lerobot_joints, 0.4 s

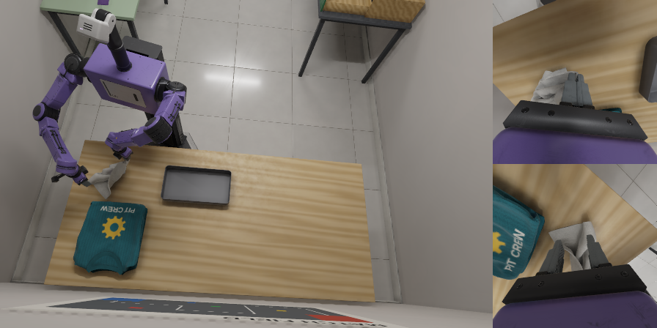R joints 60 26 117 87 -75 -124 -50, 538 -105 945, 0 0 -100, -57 -82 0, 45. L joints 119 12 47 120 -64 -54 92, 351 34 926, 0 0 -100, 25 97 0, 4. Torso joints 822. Base. Camera 827 690 2479, -38 -1 -92, -27 96 10
{"right_j1.pos": 59.7, "right_j2.pos": 25.9, "right_j3.pos": 116.8, "right_j4.pos": 86.5, "right_j5.pos": -75.0, "right_j6.pos": -123.7, "right_j7.pos": -50.4, "right_grip.pos": 48, "left_j1.pos": 119.2, "left_j2.pos": 11.6, "left_j3.pos": 47.3, "left_j4.pos": 120.0, "left_j5.pos": -63.6, "left_j6.pos": -53.8, "left_j7.pos": 92.4, "left_grip.pos": 4, "t1.pos": 822.3, "forward.pos": 0.0, "left.pos": 0.0, "turn_left.pos": 0.0}

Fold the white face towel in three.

{"right_j1.pos": 60.1, "right_j2.pos": 20.0, "right_j3.pos": 115.4, "right_j4.pos": 82.7, "right_j5.pos": -77.3, "right_j6.pos": -122.6, "right_j7.pos": -58.8, "right_grip.pos": 48, "left_j1.pos": 120.5, "left_j2.pos": 18.4, "left_j3.pos": 42.5, "left_j4.pos": 127.0, "left_j5.pos": -70.4, "left_j6.pos": -52.4, "left_j7.pos": 89.2, "left_grip.pos": 0, "t1.pos": 822.4, "forward.pos": 0.0, "left.pos": 0.0, "turn_left.pos": 0.0}
